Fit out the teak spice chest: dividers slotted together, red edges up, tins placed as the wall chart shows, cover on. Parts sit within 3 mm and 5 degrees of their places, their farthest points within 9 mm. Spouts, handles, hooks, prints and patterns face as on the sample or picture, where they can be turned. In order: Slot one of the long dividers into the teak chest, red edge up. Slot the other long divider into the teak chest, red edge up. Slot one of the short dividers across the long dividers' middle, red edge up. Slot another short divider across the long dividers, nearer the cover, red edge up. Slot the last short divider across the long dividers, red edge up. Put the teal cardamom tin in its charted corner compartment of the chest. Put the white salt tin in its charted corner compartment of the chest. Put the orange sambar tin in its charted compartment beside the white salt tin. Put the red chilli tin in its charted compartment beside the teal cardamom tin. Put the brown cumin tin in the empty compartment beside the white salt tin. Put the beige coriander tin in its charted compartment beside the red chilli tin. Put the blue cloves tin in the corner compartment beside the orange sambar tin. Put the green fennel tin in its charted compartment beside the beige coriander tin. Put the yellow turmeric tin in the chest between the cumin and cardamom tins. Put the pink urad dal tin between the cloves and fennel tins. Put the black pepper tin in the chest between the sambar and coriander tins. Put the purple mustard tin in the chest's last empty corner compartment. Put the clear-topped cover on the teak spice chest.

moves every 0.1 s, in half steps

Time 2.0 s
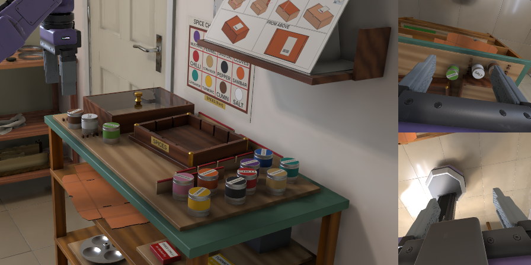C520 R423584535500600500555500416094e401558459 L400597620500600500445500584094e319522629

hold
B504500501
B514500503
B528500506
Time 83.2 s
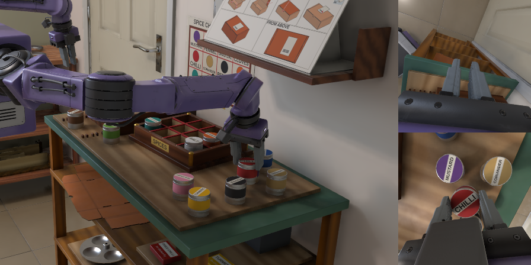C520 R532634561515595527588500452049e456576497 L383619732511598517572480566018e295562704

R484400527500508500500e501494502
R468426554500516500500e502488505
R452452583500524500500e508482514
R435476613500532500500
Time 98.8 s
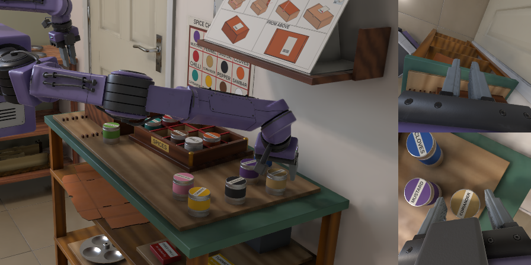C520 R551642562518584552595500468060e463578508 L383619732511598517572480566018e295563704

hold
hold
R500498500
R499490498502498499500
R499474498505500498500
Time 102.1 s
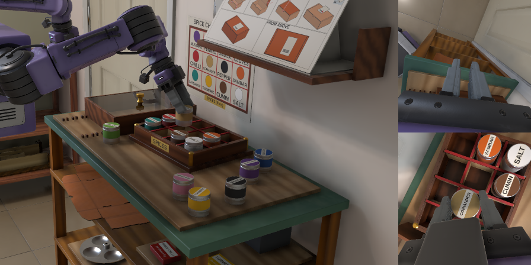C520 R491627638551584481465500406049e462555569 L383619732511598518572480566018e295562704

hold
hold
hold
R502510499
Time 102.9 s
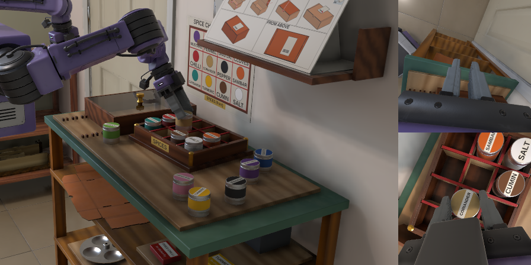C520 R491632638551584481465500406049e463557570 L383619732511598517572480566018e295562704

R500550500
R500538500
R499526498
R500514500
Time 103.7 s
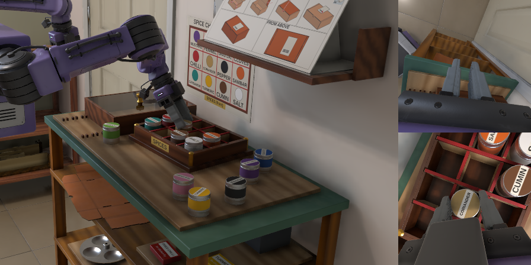C520 R491639638551584481465500406052e463561571 L382619732511598517572480566018e295563704

hold
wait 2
R499498498
R499488498
R499474498
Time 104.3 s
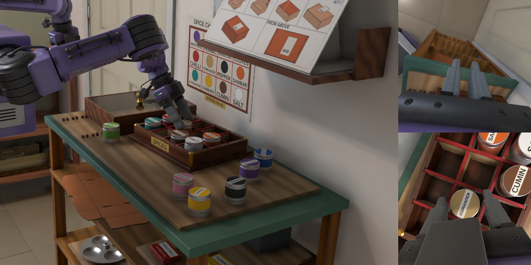C520 R491638638551584481465500406063e463561571 L383619732511598517572480566018e295563704

R506450495502498499500e501478482
R518434487500496496500e503472468
R541436468502492490500e513476446
R566452448502486486505e520484427
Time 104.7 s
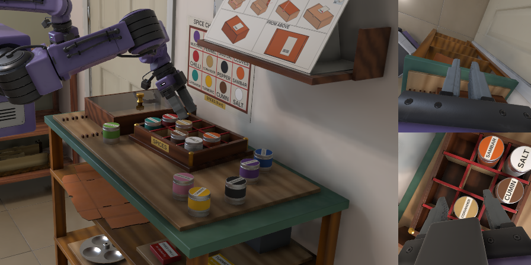C520 R494629636554582483468501405063e464557567 L382619732511598517572480566018e295563704

R594472426502480481500e528500402
R615488410501478478500e529514386
R628496400501476478500e526524378
R635500395499476478500e519530377
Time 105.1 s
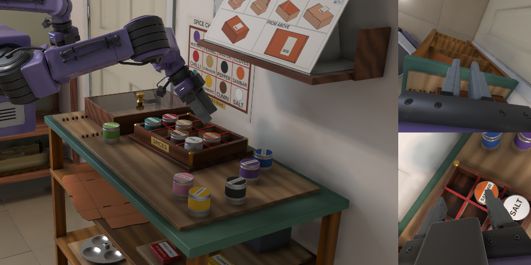C520 R512627622564576491480505402068e468558551 L383619732511598517572480566018e295563704

R636500394496478482500e512532380
R636500392494478483500e505536390
R635504395493482485500e499532406
R629512397492484488500e497536422
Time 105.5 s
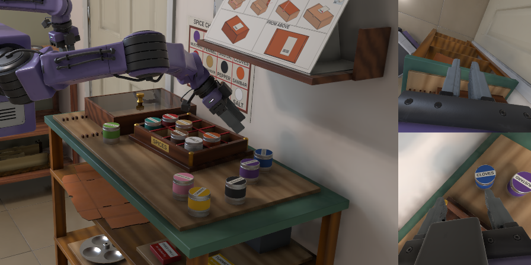C520 R533627606571570496491504400068e469563533 L383619732511598517572480566018e295562704

R613528411492488493500
R590542428492490497500
R562546452
R536540473497496499500
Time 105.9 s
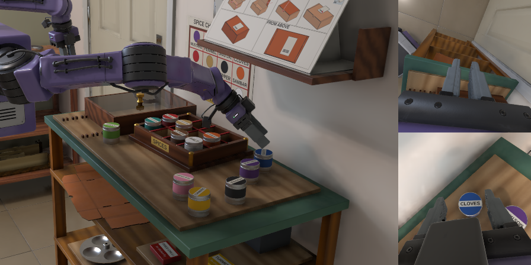C520 R547633595573569498496500400068e469568526 L383619732511598517572480566018e295562704

R518526487
hold
hold
hold
hold
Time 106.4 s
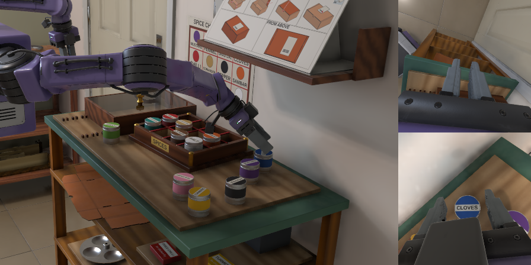C520 R548636594573568498497500400068e469569526 L383619732511598517572480566018e295562704

R497508499
R497516499
R497528499
R497532499
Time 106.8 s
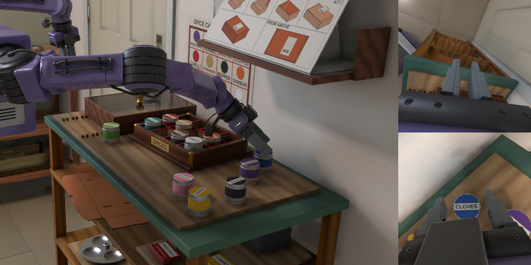C520 R548638594573568498497500400068e470570526 L383619732511598517572480566018e295562704

R500530500
R500522500
hold
R500506500500500500472
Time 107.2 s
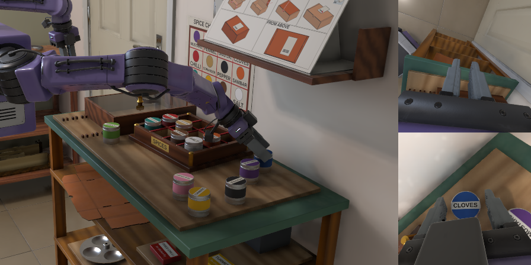C520 R548642594573568498497500400068e470571528 L383619732511598517572480566018e295562704

hold
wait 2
R500498500
R497490499499500498500
R496474500499500494500
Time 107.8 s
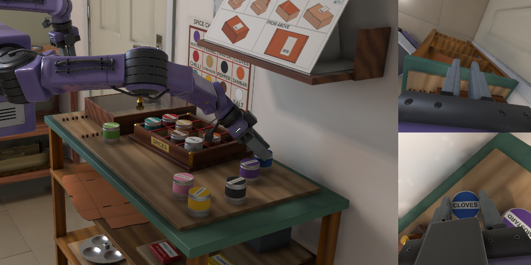C520 R548641594573568498497500400049e470571528 L383619732511598517572480566018e295562704

R492446501500500487500
R487418506502496481500
R476402520505484478500e485488452
R462400537506468480500e481490443
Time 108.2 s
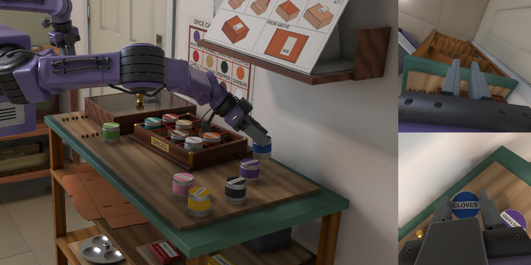C520 R546629595579561502501502400049e469568524 L383619732511598517572480566018e295562704

R444418565505446487500
R431442591502428495500
R420468613496412506500
R418490623491406513500
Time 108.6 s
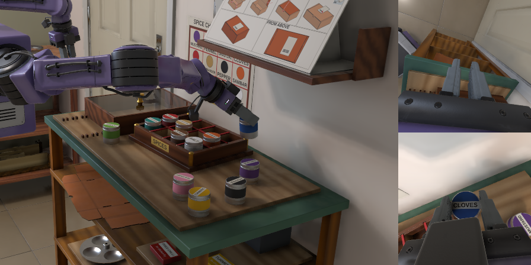C520 R535621609574559531538501407049e466567516 L382619732511598518572480566018e295563704

R423508616488412517500
R437524599487426515500
R455530571490448511500
R472532546494468507500
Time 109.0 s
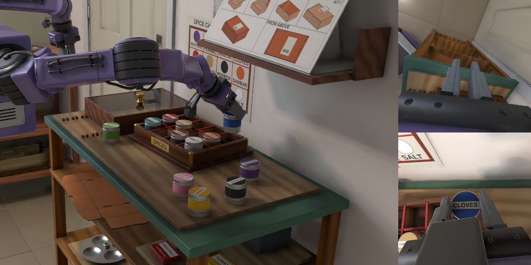C520 R526624624553567551569500428049e466564520 L383619732511598517572480566018e295563704

R487522524497484503500
R493512510
hold
hold
hold
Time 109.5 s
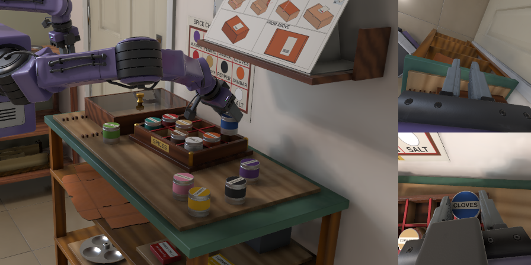C520 R525626625550568553573500431049e467564522 L383619732511598518572480566018e295563704

R499512498500498500500e503514497
R499522498e504516498
R499538498
R499548498
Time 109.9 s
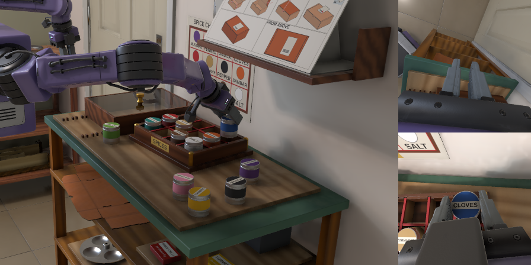C520 R525629625550568554573500432049e468566521 L383619732511598517572480566018e295562704

R500552500
R500550500
R500538500
R499528498
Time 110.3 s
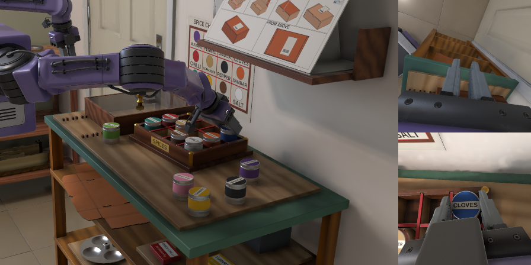C520 R525636625550568554573500432049e469569523 L383619732511598517572480566018e295562704

hold
hold
hold
hold
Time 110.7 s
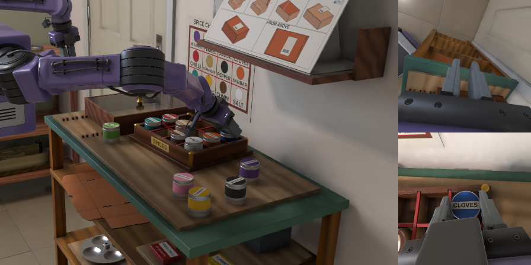C520 R525638625550568554573500432049e469569523 L382619732511598517572480566018e295562704

R500502500500500500515
hold
hold
hold
R500494500
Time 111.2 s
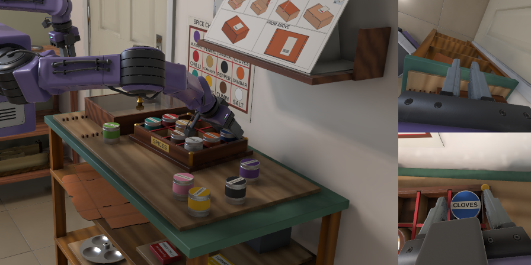C520 R525638625550568554573500432064e469569523 L383619732511598517572480566018e295562704

R500482500
R498472501
R497468499
R489472501495500504500
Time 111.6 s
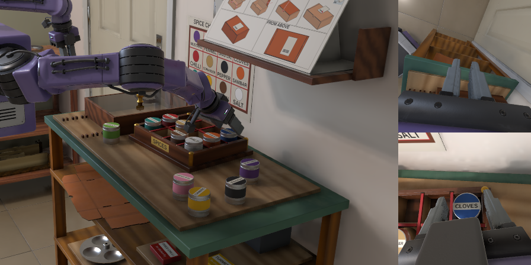C520 R524635625550568554573500432064e468568523 L383619732511598517572480566018e295562704

R472482502491500509500
R446490507481498515500
R414496508469498523500
R382498512459498532500e498454549
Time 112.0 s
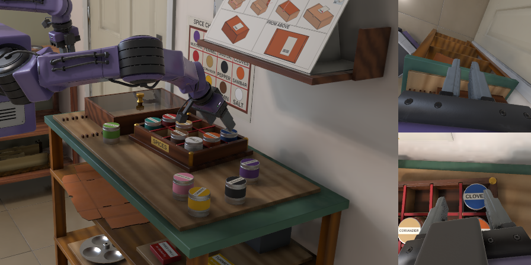C520 R516633626543577546574499432064e468564524 L383619732511598518572480566018e295562704

R355500513450498540500e498446567
R336502515444498545500e495444586
R329500514441496549500e492444603
R325500516439496550500e486452614
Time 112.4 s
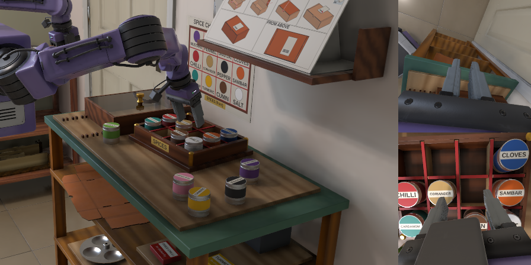C520 R492633629523595522575497433064e467556536 L383619732511598518572480566018e295562704

R325498516440496551500e481462623
R322500515440496551500e477474629
R323498517441498553500e472486631
R325500516443498552500e467498631
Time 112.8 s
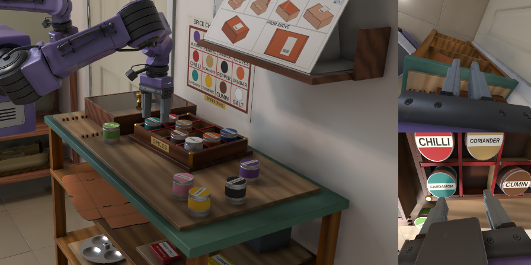C520 R465633631496599491576497435064e464550554 L383619732511598518572480566018e295562704

R328500517444498552500e464512628
R340500516449496547500e463522618
R361502513455496542500
R392506509465498534500
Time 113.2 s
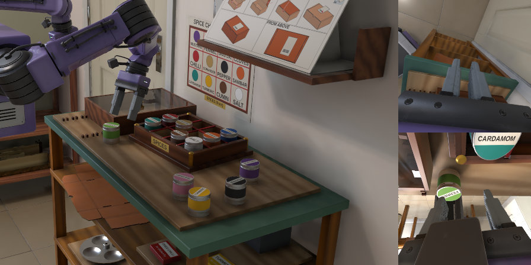C520 R441633633473590465578499437064e459552573 L382619732511598518572480566018e295563704

R426512507476500524500
R458514504
hold
R493506499
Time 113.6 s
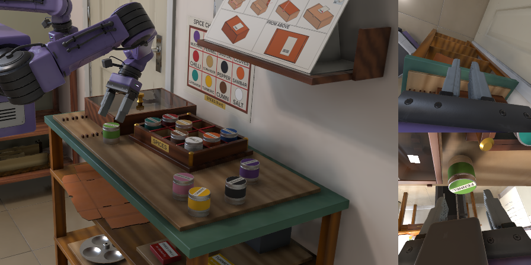C520 R434635634466584458578500437064e456556580 L383619732511598517572480566018e295563704

R497502499
hold
hold
R500510500
R500520500498498501500
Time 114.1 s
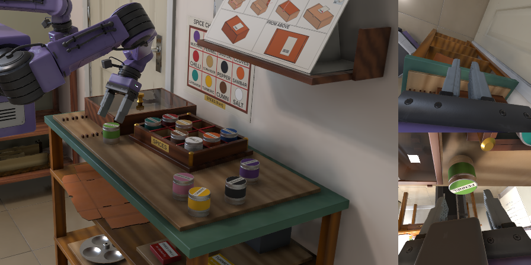C520 R434636634466584458578500437064e456556580 L382619732511598517572480566018e295563704

R499532498
R499536498
R502534499500500500500
R502524499
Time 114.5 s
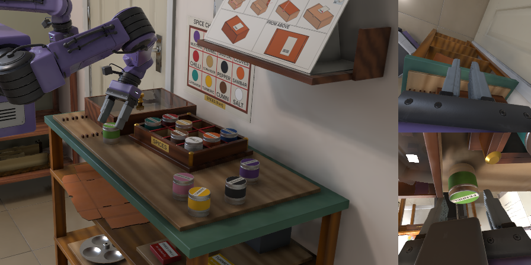C520 R434641634466583457578500438064e456559582 L383619732511598517572480566018e295563704

R500514500
R500508500500500500476
hold
hold
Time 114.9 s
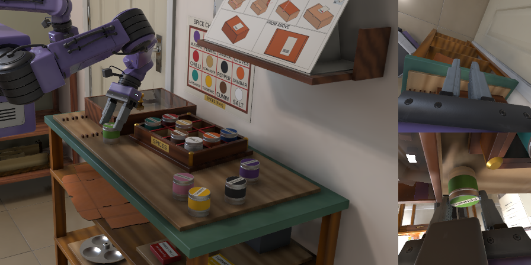C520 R434642634466583457578500438049e456560582 L382619732511598518572480566018e295563704

hold
R500500500
R500490500e504498494
R500474500e502490490
R503442501500498500500e498472486
R507414501500492500500e491458484
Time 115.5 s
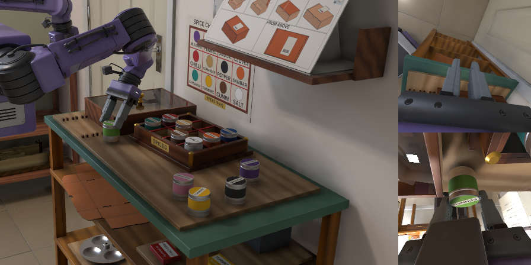C520 R434639634466584457578500438049e457558581 L383619732511598517572480566018e295563704

R523398503500476500500
R542400505500454500500
R569422511500426500500
R593450517500400500500e476504535
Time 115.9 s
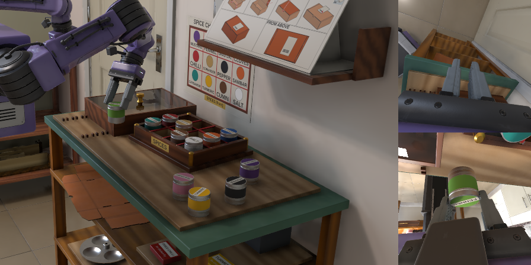C520 R439624635475584452589500454049e453552582 L382619732511598518572480566018e295563704

R611474522500380500500e489526534
R623490525500368500500e506542519
R631496526499362498500e524550500
R631500528499360498500e538554478
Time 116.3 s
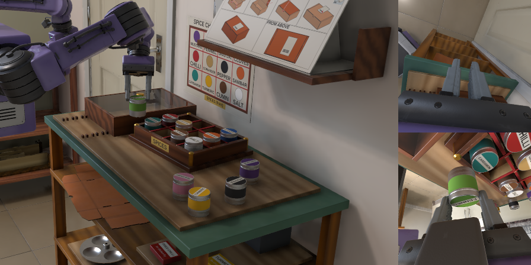C520 R457621638509584447598501519049e453557585 L382619732511598517572480566018e295562704

R632500530499358498500
R630500531499358498500
R629500533501358497500
R629498533501358497500e567626406
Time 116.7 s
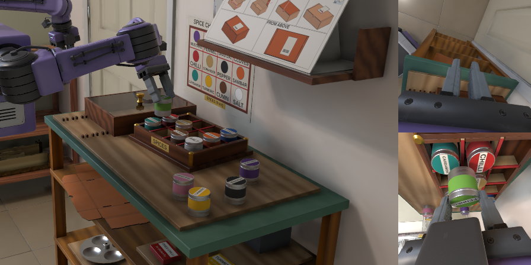C520 R477621643543584468558501581049e462568577 L382619732511598517572480566018e295563704

R627498532503360497500
R623500530503366497500
R610510525502382495500e528584406
R591520520502402495500e516566420
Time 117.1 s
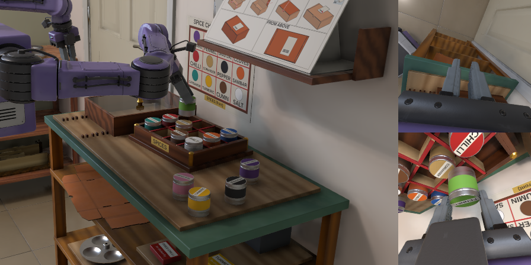C520 R495622648552585504491501600049e470585562 L383619732511598517572480566018e295562704

R562528516502430495500
R538530511503456497500
R519522507
R508514503502488499500
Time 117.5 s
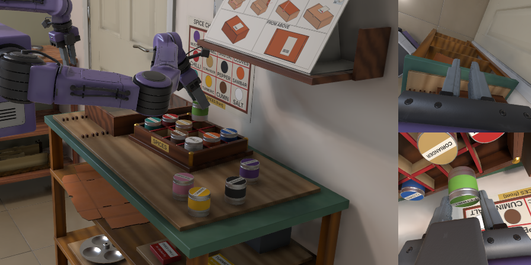C520 R503626650550584521461500592049e471591555 L383619732511598517572480566018e295563704

hold
hold
R500500500500500500500
hold
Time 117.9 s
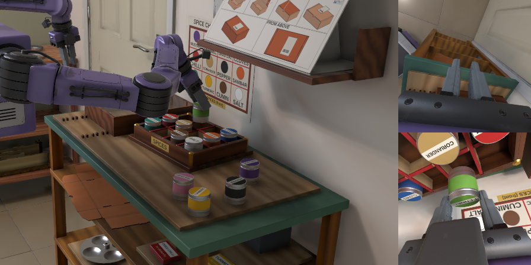C520 R504627650550584522459500591049e471592555 L383619732511598517572480566018e295563704

hold
R497510499
R497522499
R497538499
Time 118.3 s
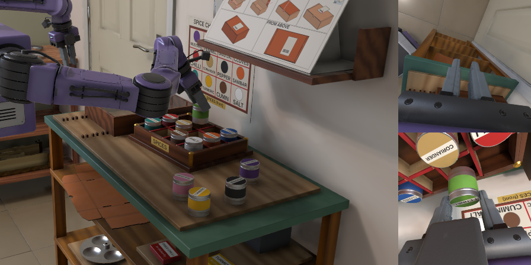C520 R503629650550584522459500591049e471592555 L383619732511598517572480566018e295563704

R499548498
R499552498e497524497
R499548498e496526495
R499538498
